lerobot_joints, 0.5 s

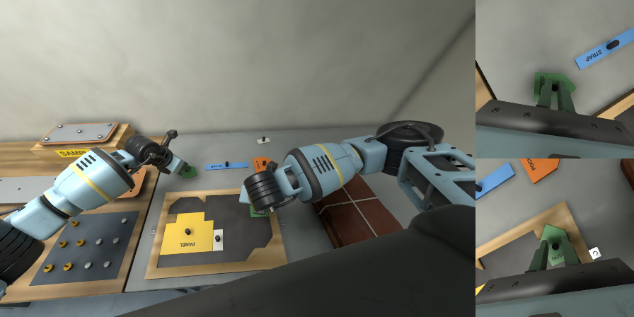R joints 101 35 -103 126 -130 91 120, 414 -150 40, 34 -16 -93, -41 -91 0, 27. L joints 85 25 -71 78 -115 60 -2, 626 79 32, 32 -38 -87, -76 -64 0, 13. Torso joints 433. Base. Head -14 48. Camera 176 -19 541, 65 -16 -74, -24 -97 0
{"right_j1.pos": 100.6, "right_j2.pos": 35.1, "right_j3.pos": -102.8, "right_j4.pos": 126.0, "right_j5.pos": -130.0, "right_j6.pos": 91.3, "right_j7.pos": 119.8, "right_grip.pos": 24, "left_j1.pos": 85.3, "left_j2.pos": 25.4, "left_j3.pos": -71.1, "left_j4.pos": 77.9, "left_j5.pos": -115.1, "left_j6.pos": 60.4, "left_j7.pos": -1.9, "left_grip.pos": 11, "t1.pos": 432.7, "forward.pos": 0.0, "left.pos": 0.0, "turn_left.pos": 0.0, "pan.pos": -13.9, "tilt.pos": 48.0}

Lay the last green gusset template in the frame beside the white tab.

{"right_j1.pos": 107.4, "right_j2.pos": 40.9, "right_j3.pos": -99.3, "right_j4.pos": 122.0, "right_j5.pos": -124.3, "right_j6.pos": 86.4, "right_j7.pos": 103.7, "right_grip.pos": 36, "left_j1.pos": 85.7, "left_j2.pos": 29.1, "left_j3.pos": -71.4, "left_j4.pos": 99.1, "left_j5.pos": -124.2, "left_j6.pos": 69.8, "left_j7.pos": 22.1, "left_grip.pos": 0, "t1.pos": 433.4, "forward.pos": 0.1, "left.pos": 0.0, "turn_left.pos": 0.0, "pan.pos": -13.9, "tilt.pos": 47.9}
